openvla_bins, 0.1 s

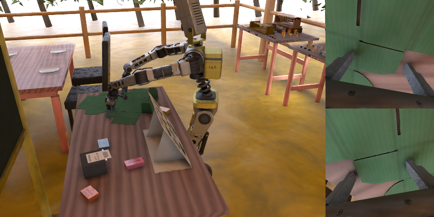R -307 -125 2244, -19 88 43, -13 41 -90, 100. L -357 27 1941, -19 84 51, -15 49 -86, 100. Base. Camera 906, -2 -89 -45

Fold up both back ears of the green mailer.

128 130 123 128 128 128 232 129 124 134 128 128 128 233 128 128 128
